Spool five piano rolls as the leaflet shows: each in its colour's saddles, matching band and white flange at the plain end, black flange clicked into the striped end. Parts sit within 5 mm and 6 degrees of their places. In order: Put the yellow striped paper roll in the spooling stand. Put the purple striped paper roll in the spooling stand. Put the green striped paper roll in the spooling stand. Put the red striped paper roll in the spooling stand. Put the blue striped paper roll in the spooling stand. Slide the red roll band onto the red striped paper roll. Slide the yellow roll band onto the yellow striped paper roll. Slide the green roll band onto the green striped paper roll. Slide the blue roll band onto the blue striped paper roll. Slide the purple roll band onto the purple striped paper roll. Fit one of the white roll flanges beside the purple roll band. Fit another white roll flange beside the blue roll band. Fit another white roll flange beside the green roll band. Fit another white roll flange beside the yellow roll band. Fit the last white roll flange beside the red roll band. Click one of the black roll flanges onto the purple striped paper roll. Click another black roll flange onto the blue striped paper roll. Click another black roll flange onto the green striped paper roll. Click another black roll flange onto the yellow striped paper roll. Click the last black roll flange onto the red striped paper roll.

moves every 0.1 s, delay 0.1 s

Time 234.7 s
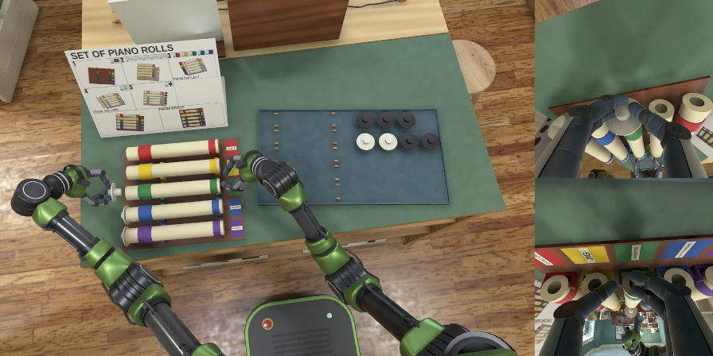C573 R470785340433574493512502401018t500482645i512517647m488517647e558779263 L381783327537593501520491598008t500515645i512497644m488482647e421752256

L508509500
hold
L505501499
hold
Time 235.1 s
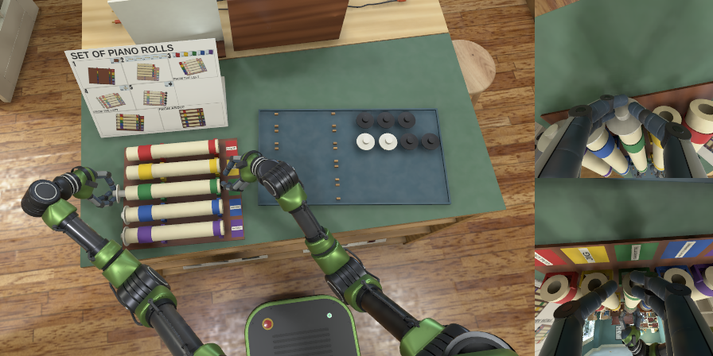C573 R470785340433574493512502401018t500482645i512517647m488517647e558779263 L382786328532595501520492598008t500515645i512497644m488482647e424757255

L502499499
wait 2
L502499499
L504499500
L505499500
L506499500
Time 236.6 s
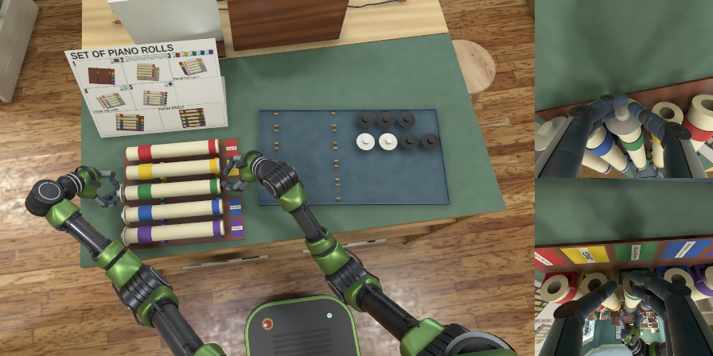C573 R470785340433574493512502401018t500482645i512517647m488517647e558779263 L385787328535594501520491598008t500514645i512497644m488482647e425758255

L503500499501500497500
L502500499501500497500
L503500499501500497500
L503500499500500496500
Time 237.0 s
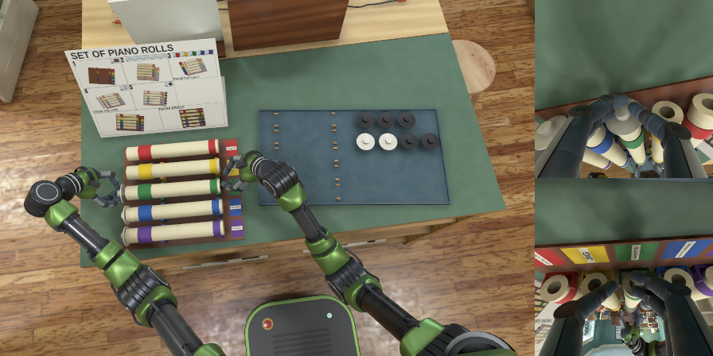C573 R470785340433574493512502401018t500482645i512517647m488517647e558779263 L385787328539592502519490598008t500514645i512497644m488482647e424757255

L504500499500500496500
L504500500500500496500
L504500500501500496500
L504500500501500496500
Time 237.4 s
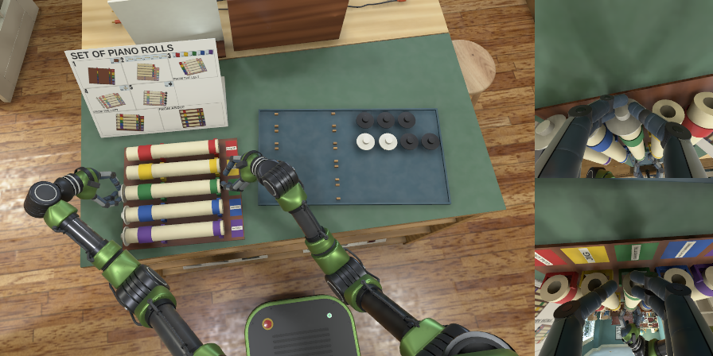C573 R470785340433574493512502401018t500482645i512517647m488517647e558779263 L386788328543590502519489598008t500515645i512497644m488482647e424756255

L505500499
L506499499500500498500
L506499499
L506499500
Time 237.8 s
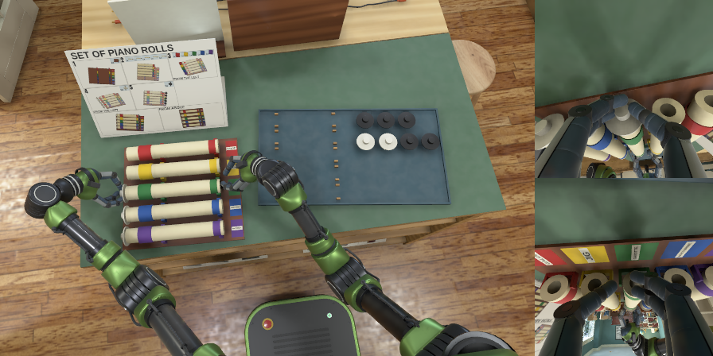C573 R470785340433574493512502401018t500482645i512517647m488517647e558779263 L387788328546589502519488597008t500515645i512497644m488482647e423756254

L505499500
L504499499
L503499499
hold
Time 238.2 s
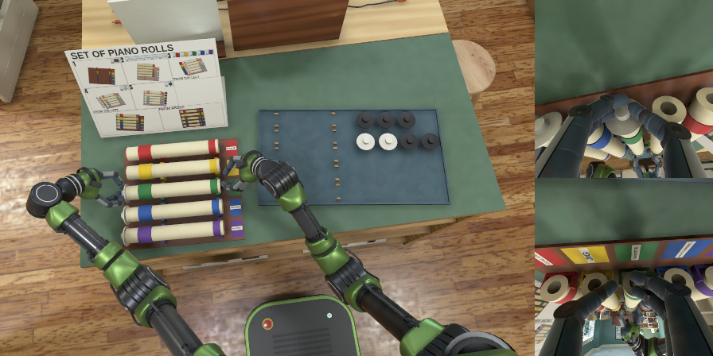C573 R470785340433574493512502401018t500482645i512517647m488517647e558779263 L389788328547588502519488598008t500515645i512497644m488482647e424757254

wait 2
Lt500497499m500505499
Rm500499500 L501499499t500499500m500502500
Lt500501500i500499500m500499500
Lt500502500i500497500m500498500
Lt500504500i500496500m500497500
Lt500505500i500495500m500496500
Lt500508500i500486501m500494499
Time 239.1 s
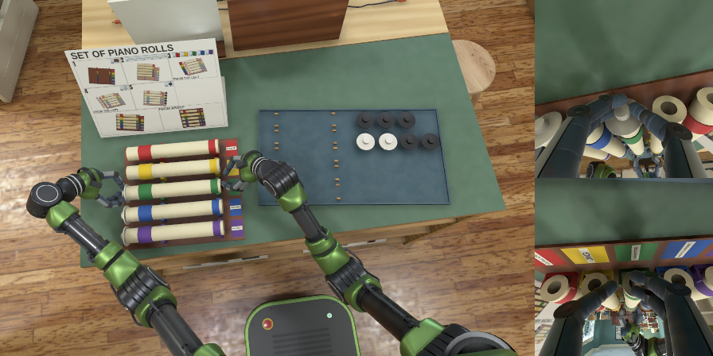C573 R470785340433574493512502401017t500482645i512517647m488516647e558779263 L389788328547588502519488598013t500517645i512494644m488479647e424757254

Lt500509501i500486502m500498500
Rm500501500 Lt500508501i500488502m500501500
Lt500507500
R502499499 L501497499
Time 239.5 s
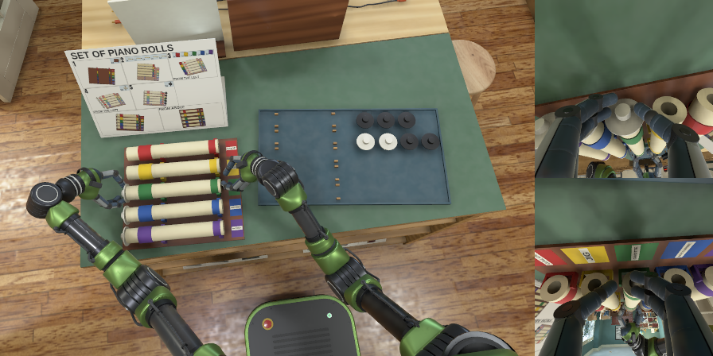C573 R470785340433574493513502401017t500482645i512517647m488516647e558779263 L388788328547588502518488598027t500523645i512482646m488476647e424757254

R508494499 L495492499t500504500i500498500
R515486501 L490483499t500502501
R523470507500502500500 L491465501500501500500t500497501
R530457515500503500500 L500450506501503501500t500495500
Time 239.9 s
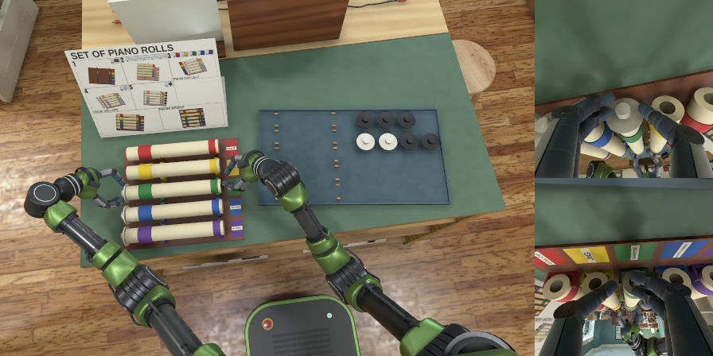C573 R472784340433574493512502401018t500482645i512517647m488517646e559779263 L387787328547588502519488598033t500528645i512479646m488478647e423755255

R542459528500506501500 L523451519501508502500
R554470539500509502500 L545460532501514503500
R564480546499511502500 L563471541502518503500
R570486549499512502500 L572478543502520503500
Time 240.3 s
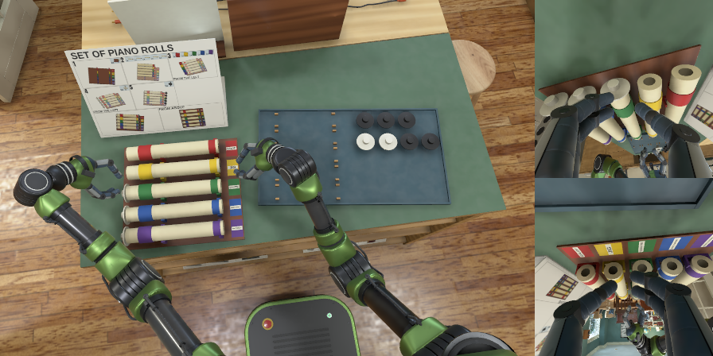C573 R483772347433574497507502400018t500482645i512517647m488517646e562777269 L391773333545589500526487596028t500524645i512478646m488478647e423749260

R573488547500512502500 L577483541503520503500
R574489544500513502500 L579485538504521503500
R575488542500513503500 L581487534505521502500
R577488540500513503500 L582489531506522502500
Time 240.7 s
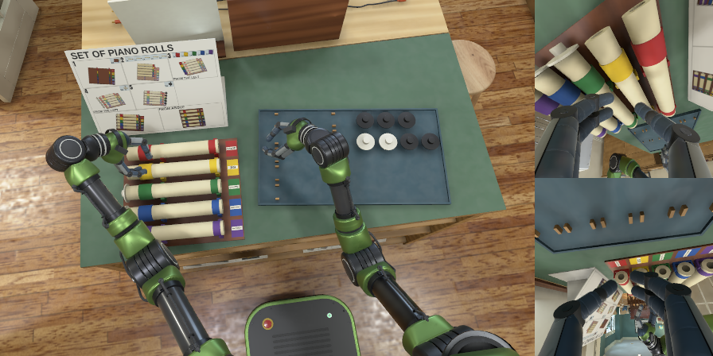C573 R506769363431572506493502400018t500482645i512517647m488517646e570776275 L414767347541591492547486587028t500523645i512478646m488478647e432748270

R578489538501513503500 L584491529506522502500
R580489536501513503500 L585492526507522502500
R580488534501513503500 L586493523507522501500
R581487532501513502500 L586495520508522501500
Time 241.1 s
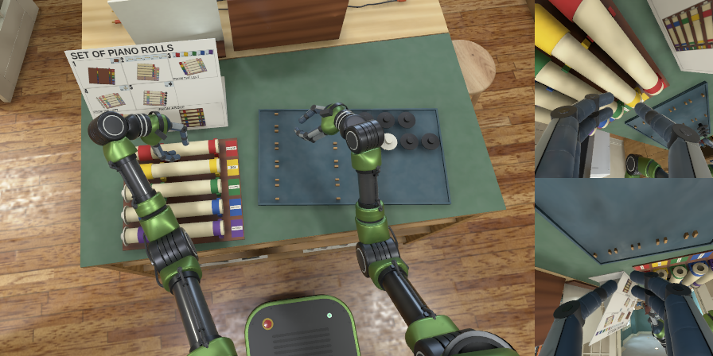C573 R530765376430570516479501402018t500482645i512517647m488517646e580775279 L440764357536592489566483573028t500523645i512478646m488478647e445747278

R581485531501513502500 L587496517509523501500
R580483531502513502500 L587497515510523501500
R580483531501512502500 L588498513512524501500
R580482530501512501500 L588499511513524501500
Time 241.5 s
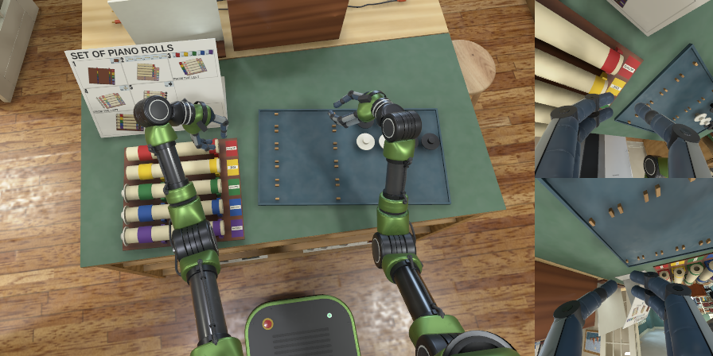C573 R555761387431568526466501406018t500482645i512517647m488517646e590772284 L467763363532594489583478552028t500523645i512478646m488478647e458748284

R579483529501511501500 L588500510514524501500
R578483528500511501500 L588501508516524501500
R572485525500510501500 L587501508518524501500
R563488521500509501500 L587501507520525501500
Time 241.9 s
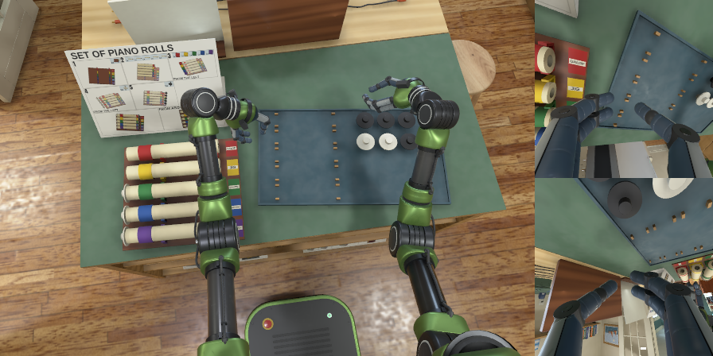C573 R584755398434566536453501412018t500482645i512517647m488517646e603763291 L499763367528596496594474521028t500523645i512478646m488478647e476749287

R548491515500507501500 L587500507522525501500
R534494509500506500500 L587500507524526501500
R520496505 L586500508527526501500
R509498502500502500500 L586500508530526501500
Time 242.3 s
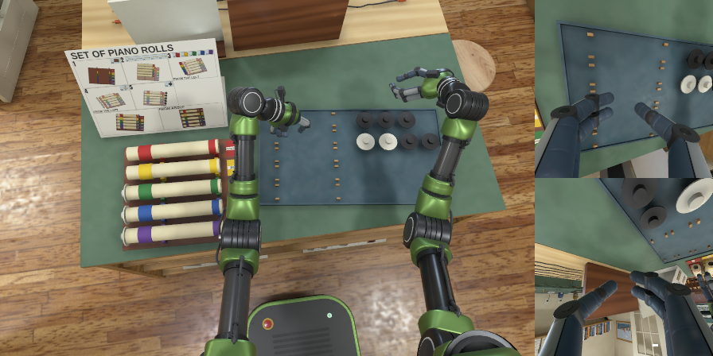C573 R598753403436565540447500415018t500482645i512517647m488517646e608760293 L523764370527596509596474492028t500523645i512478646m488478647e487749287

L585501508533526501500
L585502507534527501500
L585503505536527501500
L585504503537528500500
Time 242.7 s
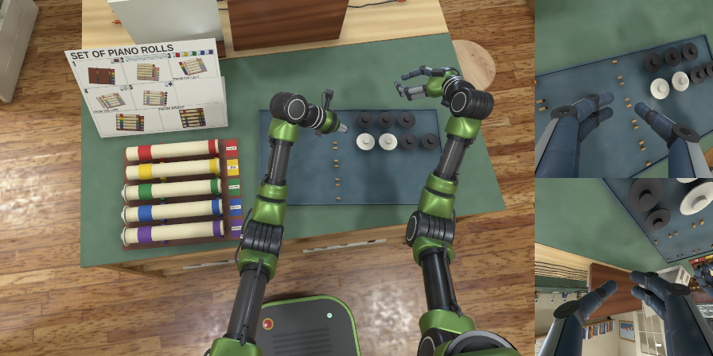C573 R601752404436565541446500416018t500482645i512517647m488517646e609759293 L550764374531589533589485457028t500523645i512478646m488478647e500749284

L584508498537528499500
L582511494537527498500
L574514489533525497500
L563514487529521497500
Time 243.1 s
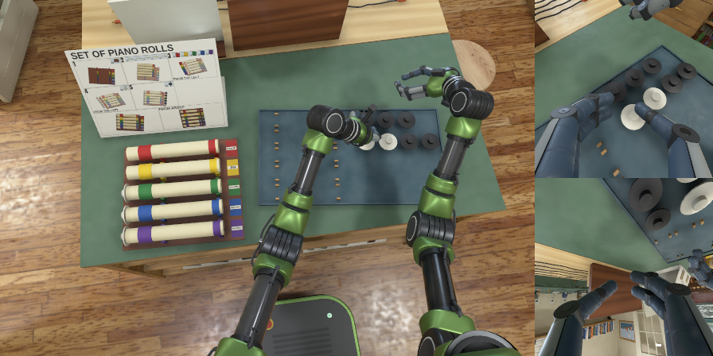C573 R601752404436565541446500416018t500482645i512517647m488517646e609759293 L578766375545572554572507431028t500523645i512478646m488478647e511751280

L547513487522516497500
L532510489515512497500
L518505493509507498500
hold
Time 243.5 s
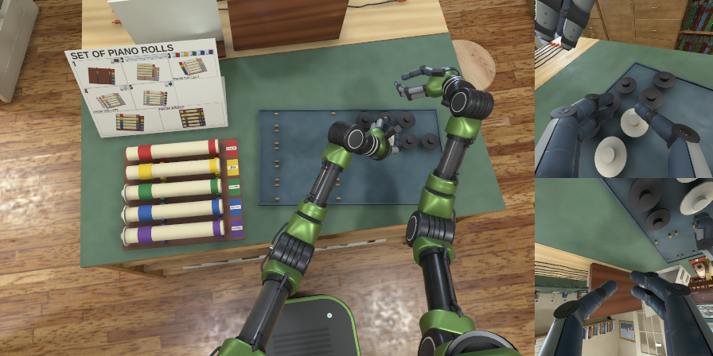C573 R601752404436565541446500416018t500482645i512517647m488517646e609759293 L597771372559553560556526422028t500523645i512478646m488478647e517754275

hold
hold
hold
L499499498
hold
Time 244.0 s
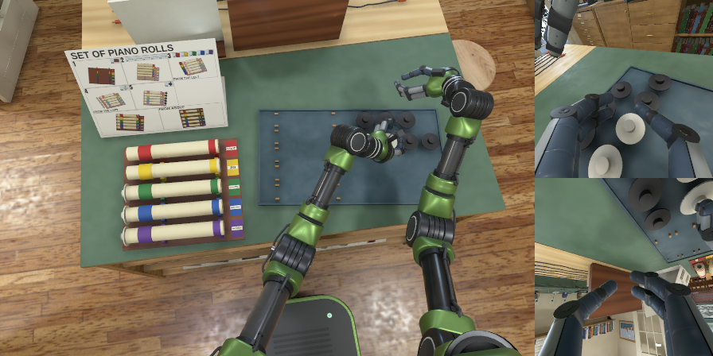C573 R601752404436565541446500416018t500482645i512517647m488517646e609759293 L598771372560552561555528421028t500523645i512478646m488478647e517755275

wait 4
R498498498 L497499499
R497498498
hold
L498499498
hold
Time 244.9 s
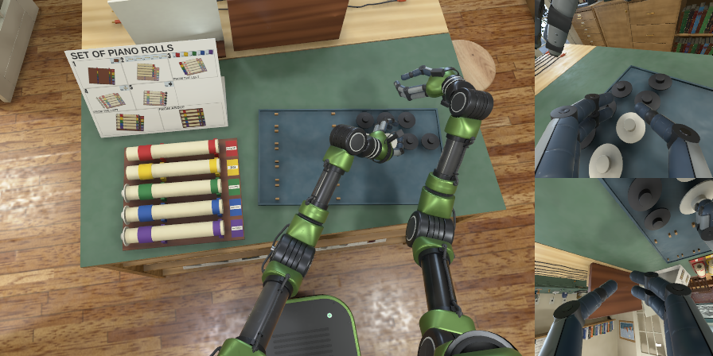C573 R600752404436565541446500416018t500482645i512517647m488517646e609759293 L598771372560552561555528421028t500523645i512478646m488478647e517755275

hold
L499510498
L500521498
L500532498
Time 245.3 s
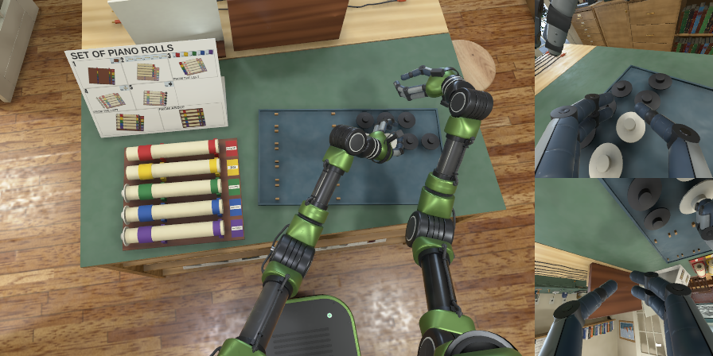C573 R600752404436565541446500416018t500482645i512517647m488517646e609759293 L598773371560552561555528421028t500523645i512478646m488478647e517756274

L500535498
L499531498
L499525498t500496500i500504500m500505500
L499515498501500500500t500495500
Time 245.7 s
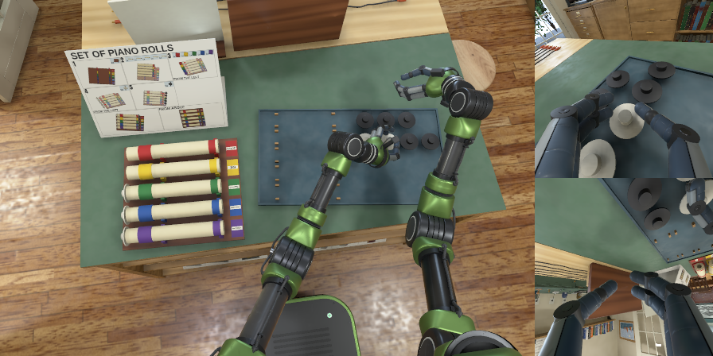C573 R600752404436565541446500416018t500482645i512517647m488517646e609759293 L598782371561552561555528421028t500523645i512478646m488478647e516757274

Li500504500m500505500
Lt500495500i500505500m500506500
Lt500496500m500506500
Lt500496500i500504500m500501499
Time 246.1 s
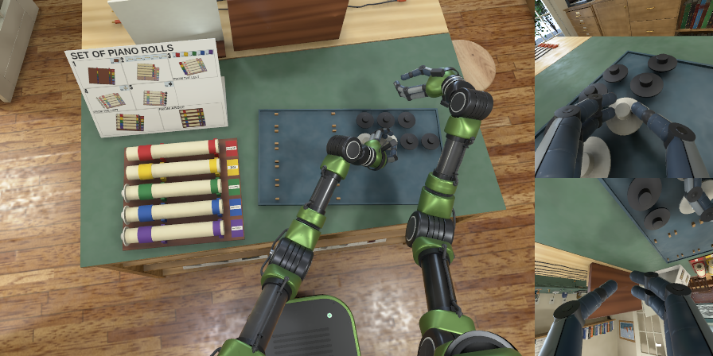C573 R600752404436565541446500416018t500482645i512517647m488517646e609759293 L598786371561551561555529422019t500518645i512483646m488482647e516758273

Lt500501500i500505500
Lt500501500
Li500505500
Li500505500m500501500
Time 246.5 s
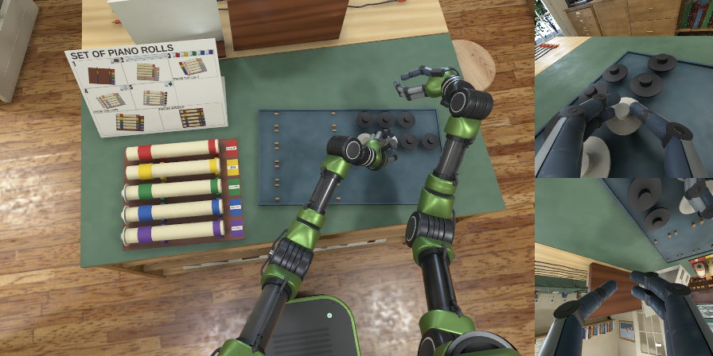C573 R600752404436565541446500416018t500482645i512517647m488517646e609759293 L598786371561551561555529422015t500517645i512488646m488482647e516758273

Li500505500
Li500505500
Lt500499500i500501500
Lt500495498i500503498m500505498
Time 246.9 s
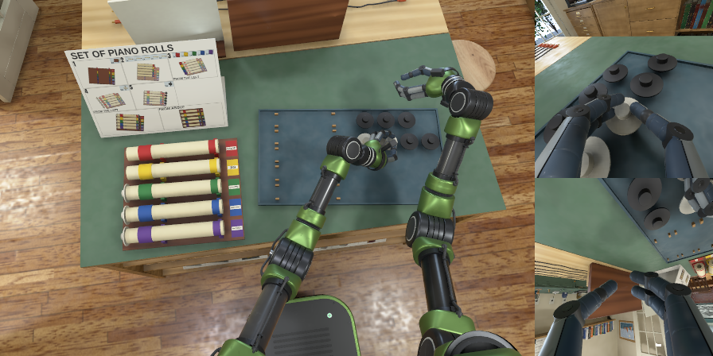C573 R600752404436565541446500416018t500482645i512517647m488517646e609759293 L598786371561551561555529422013t500517645i512493647m488482647e516758273

Lt500490496i500505497m500509497
Lt500488495i500507496m500511496
L499498499t500490496m500511496
L499488499m500513496
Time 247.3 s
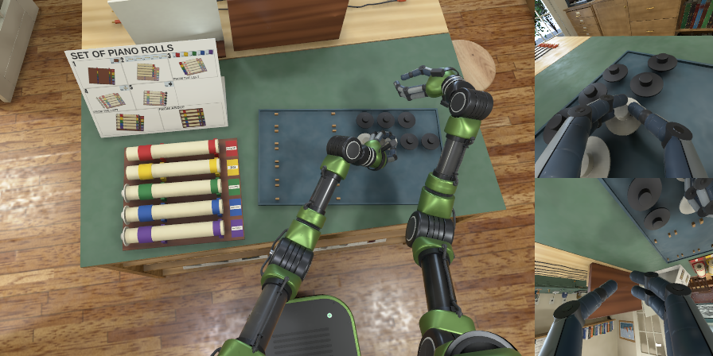C573 R600752404436565541446500416018t500482645i512517647m488517646e609759293 L598786371561551561555529422006t500513644i512499643m488481647e516758273

L498474499499500500500
L494453501498499499500t500497499i500498501m500510496
L486440503494497498500t500500501i500495503m500508498
L465444508483490495500
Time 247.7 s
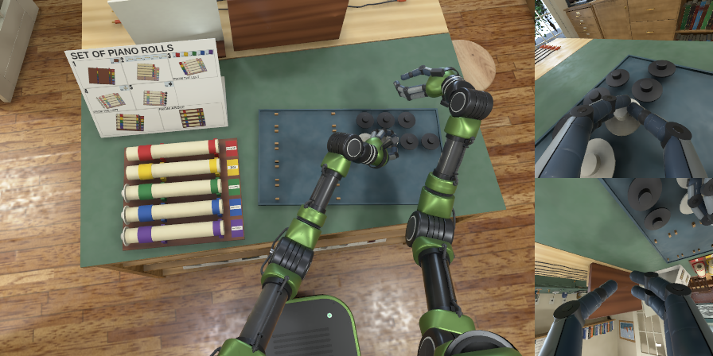C573 R600752404436565541446500416018t500482645i512517647m488517646e609759293 L597780371560552561555528421005t500513644i512500643m488481647e516757274

L442457512472484493500t500498500m500507498
L423474513463480491500t500495498i500501500
L414485510459478491500t500493498i500502499m500507498
L410493505458478491500t500492497i500503498m500508497
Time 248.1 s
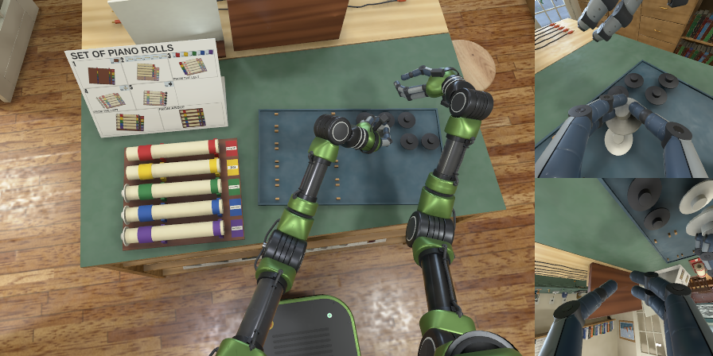C573 R600752404436565541446500416018t500482645i512517647m488517646e609759293 L583766375556562555567505426009t500515645i512496645m488483647e510753279

R498499498 L410497500458478492500t500492497i500503499m500510497
R489501497500498500500 L409500498460478493500t500491497i500503499m500512496
R476503496500496499500 L409500497462477494500t500491496i500503498m500513495
R456507494499493499500 L408500497465477494500t500493497i500501499m500512496
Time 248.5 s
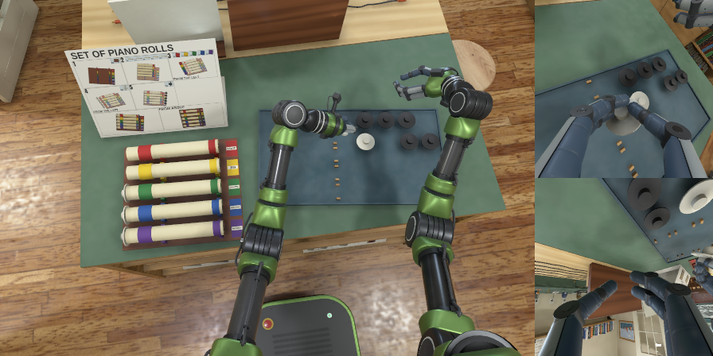C573 R599752404436565541446500416018t500482645i512517647m488517646e609759293 L554765376551578535582469451006t500514645i512499644m488482647e497752283

R438510491499491499500 L408499498468477495500t500497499i500497501m500509497
R426513487498489499500 L408498499472477495500t500499499i500495502m500508497
R419514484498487499500 L408497499475477496500i500496502
R417514482498487499500 L409495499479477496500
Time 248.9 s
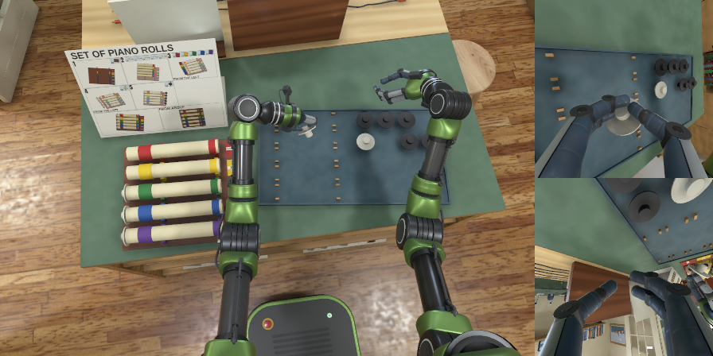C573 R583756402434567534454499411018t500482645i512517647m488517646e602762292 L525765375549585518587452488007t500514645i512498644m488482647e482752285

R416515480498487499500 L409494499481477496500t500496499m500506498
R416514478499487499500 L409494498484477496500
R416513476499487499500 L409494497486478496500
R417513473500487498500 L409495494488478496500
